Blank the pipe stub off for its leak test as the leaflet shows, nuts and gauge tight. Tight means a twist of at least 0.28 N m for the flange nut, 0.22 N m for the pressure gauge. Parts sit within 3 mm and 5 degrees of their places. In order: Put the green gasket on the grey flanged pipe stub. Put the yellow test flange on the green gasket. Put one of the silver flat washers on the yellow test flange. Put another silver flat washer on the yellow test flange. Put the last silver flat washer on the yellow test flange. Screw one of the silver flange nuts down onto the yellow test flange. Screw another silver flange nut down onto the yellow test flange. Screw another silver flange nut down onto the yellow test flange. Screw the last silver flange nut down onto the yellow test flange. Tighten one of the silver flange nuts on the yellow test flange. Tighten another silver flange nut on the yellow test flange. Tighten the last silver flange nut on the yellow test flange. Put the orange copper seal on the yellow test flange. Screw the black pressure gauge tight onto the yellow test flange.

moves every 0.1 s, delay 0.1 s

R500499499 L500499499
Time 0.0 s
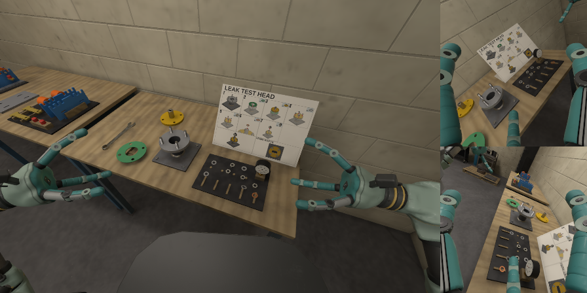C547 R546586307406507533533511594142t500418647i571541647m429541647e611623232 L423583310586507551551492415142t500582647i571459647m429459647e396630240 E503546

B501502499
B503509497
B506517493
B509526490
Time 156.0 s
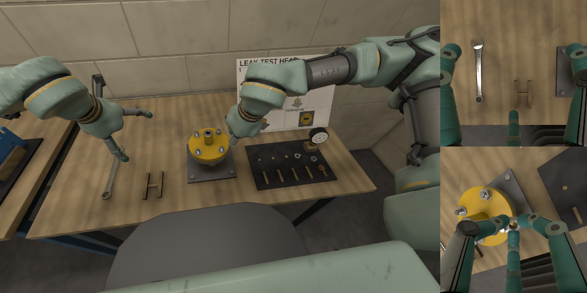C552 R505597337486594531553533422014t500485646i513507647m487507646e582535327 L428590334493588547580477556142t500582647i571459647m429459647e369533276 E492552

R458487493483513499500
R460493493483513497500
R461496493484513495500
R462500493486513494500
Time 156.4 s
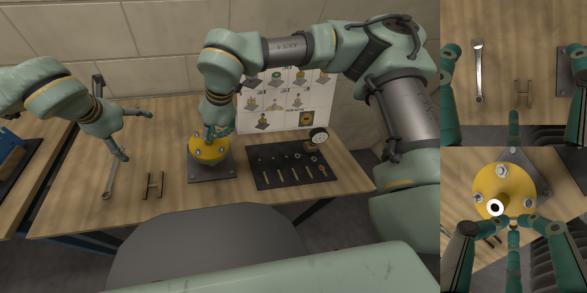C552 R492594335492599514541516410014t500485646i513507647m487507646e569534330 L428590334493588547580477556142t500582647i571459647m429459647e370533276 E492552

R464504493488512494500
R475513495492508496500
R487519497496505498500
R497516499
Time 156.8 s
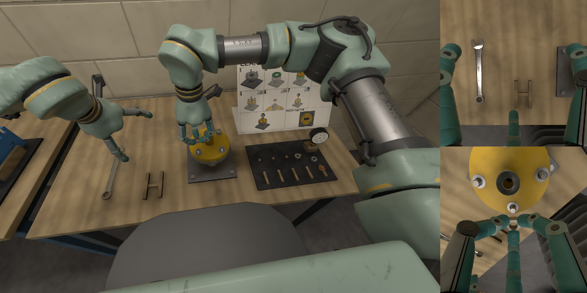C552 R480598332500600500528500404014t500485646i513507647m487507646e550537333 L428590334493588547580477556142t500582647i571459647m429459647e370533276 E492552

hold
Rt500510495i487492492m512492493
hold
hold
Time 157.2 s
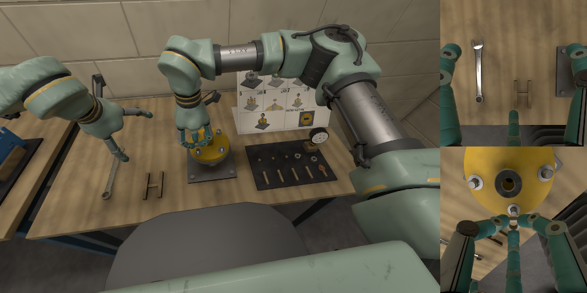C552 R479600332500600500528500404014t500485646i513507646m487507646e549538333 L428590334493588547580477556142t500582647i571459647m429459647e370533276 E492552

R501500499
R502502499
R503505499
R503506499
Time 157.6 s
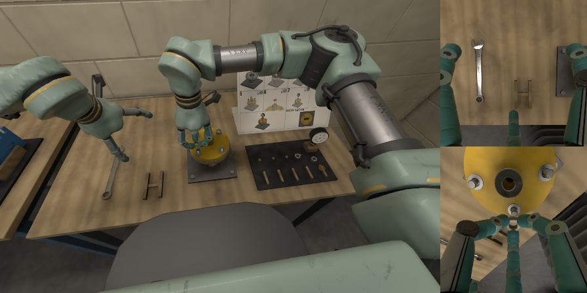C552 R479601332500600500528500404014t500485646i513507646m487507646e550539333 L428590334493588547580477556142t500582647i571459647m429459647e370533276 E492552

R502506499
R501505499
R501505498
R501505498
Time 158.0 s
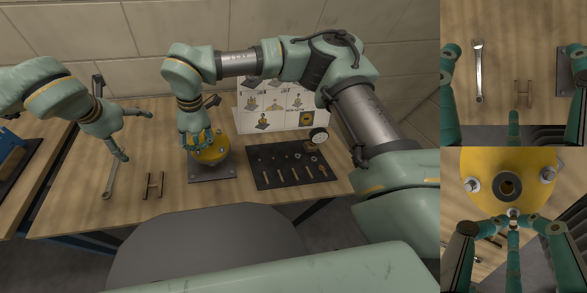C552 R480603332500600500528500404014t500485646i513507646m487507646e550541333 L428590334493588547580477556142t500582647i571459647m429459647e370533276 E492552

R502506499
R502506500
R502506499
R501505499
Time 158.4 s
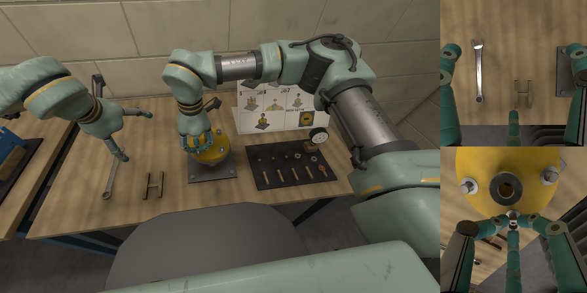C552 R480606332500600500528500404014t500485646i513507646m487507646e550542333 L428590334493588547580477556142t500582647i571459647m429459647e370533276 E492552

R501505499
R501506499
R501506499
R501504499
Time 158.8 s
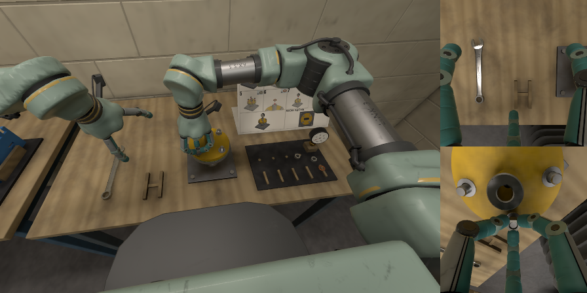C552 R480608332500600500528500404014t500485646i513507646m487507646e550544333 L428590334493588547580477556142t500582647i571459647m429459647e370533276 E492552

R501502499
R501499499
hold
hold
R501499499
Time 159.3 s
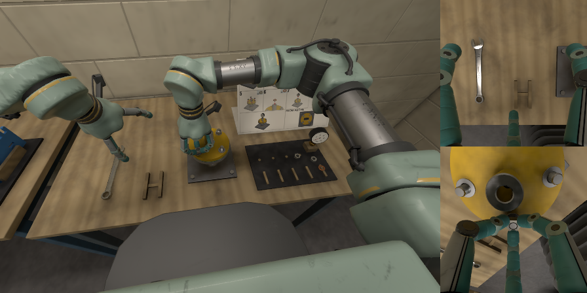C552 R480608332500600500528500404014t500485646i513507646m487507646e550544333 L428590334493588547580477556142t500582647i571459647m429459647e370533276 E492552

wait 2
R501499499500507500500
R501499499500514500500
R501499499500519500500
R501499499500519500500
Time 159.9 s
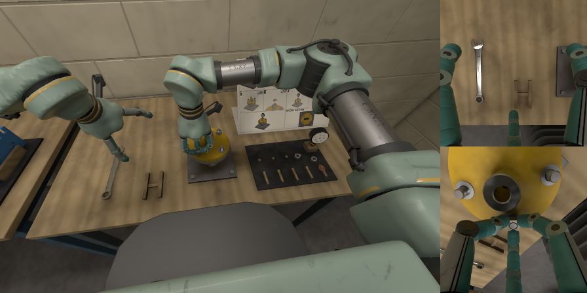C552 R480608332500600500518500402014t500485646i513507646m487507646e550545333 L428590334493588547580477556142t500582647i571459647m429459647e370533276 E492552

R501499499500514500500
hold
hold
hold
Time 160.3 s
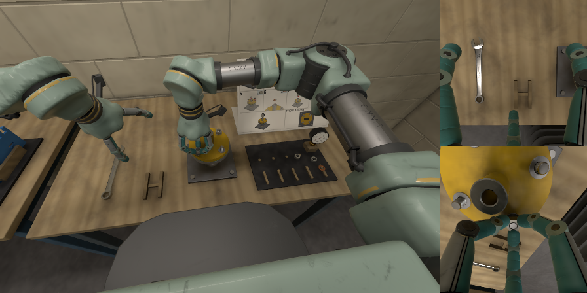C552 R480608332500600500502500400014t500485646i513507646m487507646e550546334 L428590334493588547580477556142t500582647i571459647m429459647e370533276 E492552

hold
hold
R501500499
R502500499
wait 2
R502500499500499500500t500505498i494496497m506496497
R502500499500497500500t500499500i500499500m501500500
R502501499500492500500t500498500i501501500m499501500
R501501500500488500500t500497500i502501500m498501500
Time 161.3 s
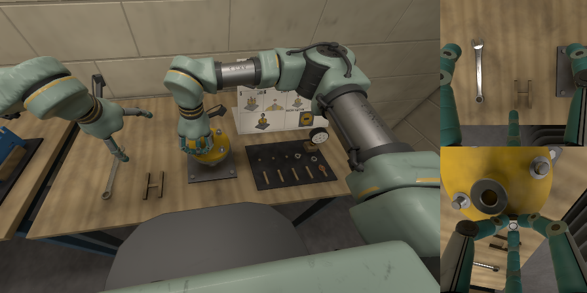C552 R480608332500600500505500400016t500483646i514507647m486508647e550545334 L428590334493588547580477556142t500582647i571459647m429459647e370533276 E492552

R499501503500484500500t500497500i503502500m497502500
R497500508500482500500t500496500i505503500m496502500
R496499512500480500500m497502500
R494499513501480501500i503502500
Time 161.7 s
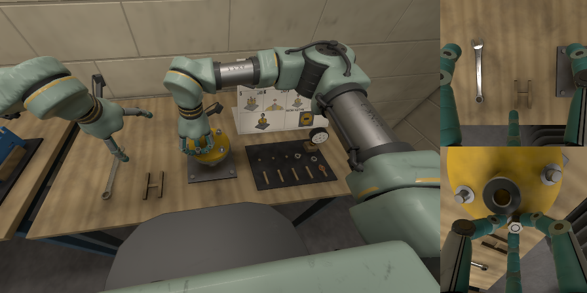C552 R479609334501600500525500403025t500479646i518510647m482510647e549544333 L428590334493588547580477556142t500582647i571459647m429459647e370533276 E492552

R494498501501486501500i501501500
R495499485
R497499473500498500500i499500500
R500499472
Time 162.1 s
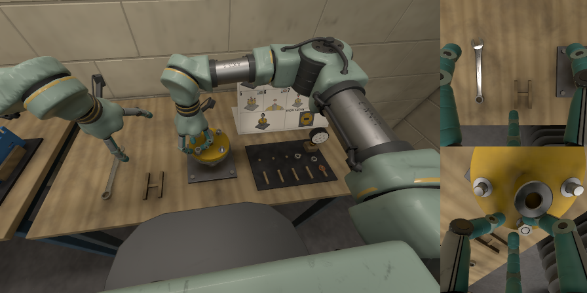C552 R477609334500600501539501408030t500478646i523509647m481511647e547543333 L428590334493588547580477556142t500582647i571459647m429459647e370533275 E492552

R509499482i494501499
R518499496i493500498
R525499507i498500499
R526500511
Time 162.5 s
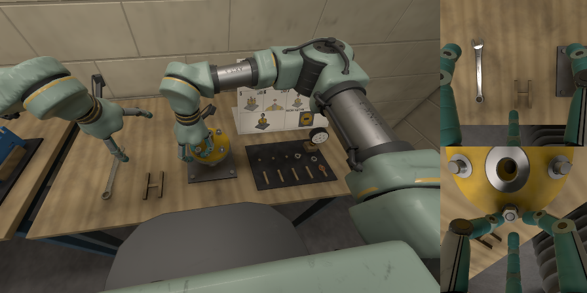C552 R480609329500600501541501409029t500475647i519511646m481511647e552543334 L428590334493588547580476556142t500582647i571459647m429459647e370533276 E492552

R515500514
R497499515t500505498
R482498516t500502499
R477499513t500500501
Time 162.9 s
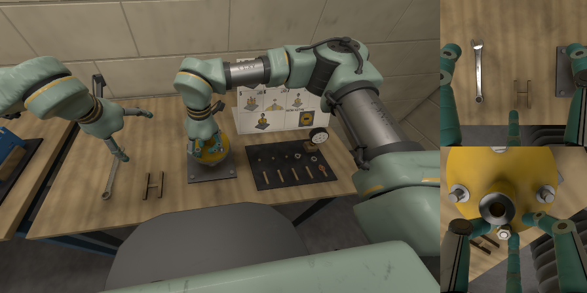C552 R483609334500600500540500408028t500478646i518511646m482515647e551543333 L428590334493588547580477556142t500582647i571459647m429459647e369533276 E492552

R481499502t500499500
R488499488t500499500m501491498
R496499475
R501498471m500499500
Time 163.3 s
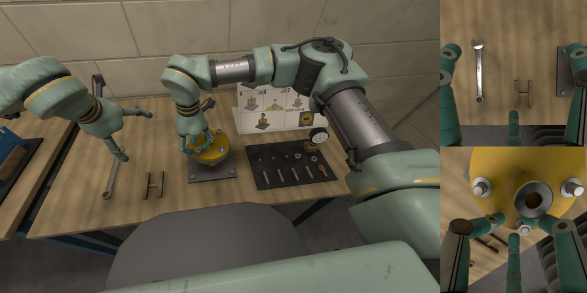C552 R477610335500600500540500408029t500478646i521510646m481511647e547543333 L428590334493588547580476556142t500582647i571459647m429459647e370533276 E492552

R509499479m500501500
R517499494i493502499
R524499507i498500500
R526500512t500502500
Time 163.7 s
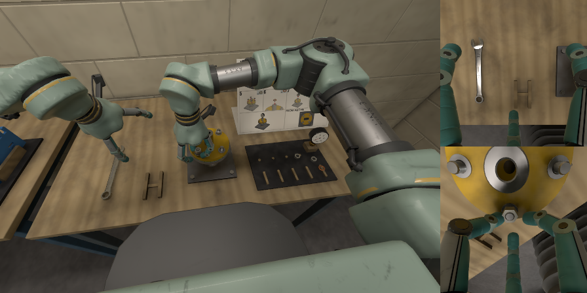C552 R480609329500600501540501409030t500474647i519511646m481511646e551543334 L428590334493588547580476556142t500582647i571459647m429459647e370533276 E492552

R515500514t500506499
R498499516t500506499
R483498516t500502499
R477499513t500499500m500498500
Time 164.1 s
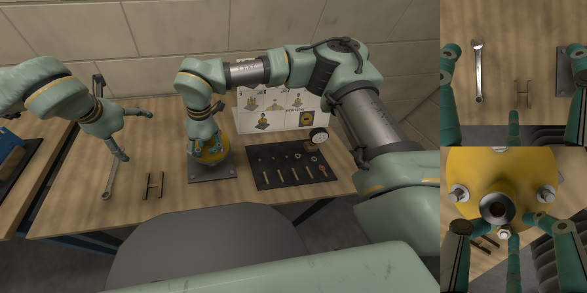C552 R483610333500600500540500408028t500479647i519511647m481513646e553543333 L428590334493588547580477556142t500582647i571459647m429459647e369533276 E492552

R480499501t500499500m499492500
R488500488m502490499
R496499475m502496499
R501499472m501500500
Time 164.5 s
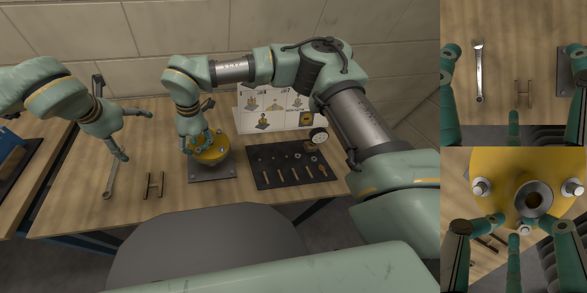C552 R477610334500600500540500408029t500478646i523508647m481510647e547543333 L428590334493588547580477556142t500582647i571459647m429459647e370533276 E492552

R509499479m500501500
R517499493i493502498
R524499506i498500499
R526499512
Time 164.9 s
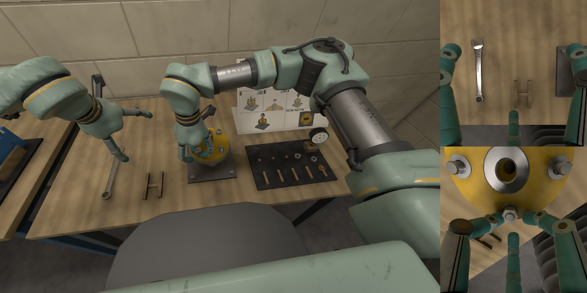C552 R480609329499600501540501409030t500474648i519511646m481511647e551543334 L428590334493588547580476556142t500582647i571459647m429459647e370533276 E492552

R515500515t500506498
R498499516t500506498
R483499516t500502499
R478498513t500500501
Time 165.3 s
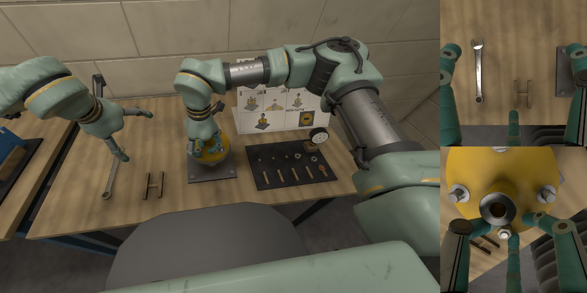C552 R482610334500600500540500408028t500479646i519511646m482516647e551543333 L428590334493588547580477556142t500582647i571459647m429459647e369533276 E492552

R481499502t500499501
R488499488m502490498
R495499475m502496499
R501498471m501499500
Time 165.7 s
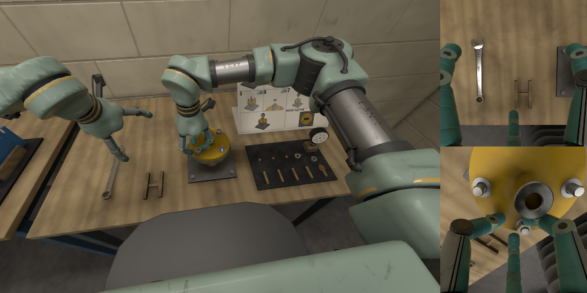C552 R477610335500600500540500408029t500478647i521510646m480511647e547543333 L428590334493588547580476556142t500582647i571459647m429459647e370533276 E492552

R509499479m500501500
R518499493i493502499e518507501
R524499507m500501500e526506501
R526500512t500502499i499500500e524503500
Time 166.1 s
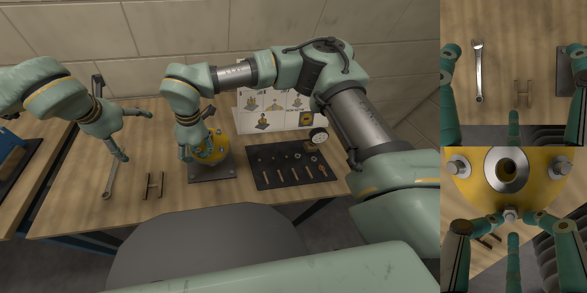C552 R480610329499600501540501409030t500474648i519511646m481511646e551544334 L428590334493588547580476556142t500582647i571459647m429459647e370533276 E492552

R515500514t500506498
R498500515t500505498
R482498516t500501499
R477498513
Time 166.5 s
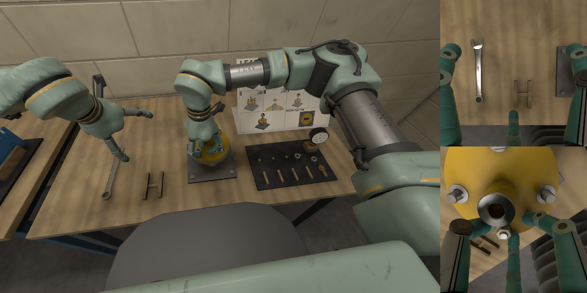C552 R483610334500600500540500408028t500479646i519511646m482515647e551544333 L428590334493588547580477556142t500582647i571459647m429459647e369533276 E492552

R480499502t500499500
R488499488m501490498
R496499475m501496499
R499498471m501499500
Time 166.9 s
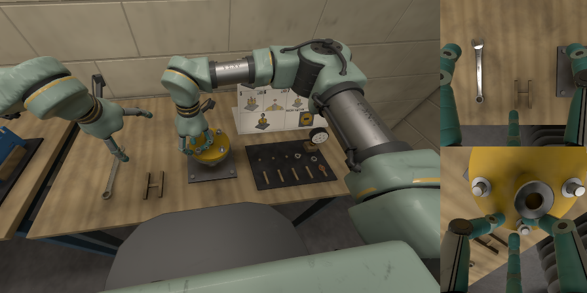C552 R477610334500600500540500408030t500478646i523508647m481510646e547544333 L428590334493588547580477556142t500582647i571459647m429459647e370533276 E492552

R500499477
Ri493502499
Rm500501500
Ri499500500
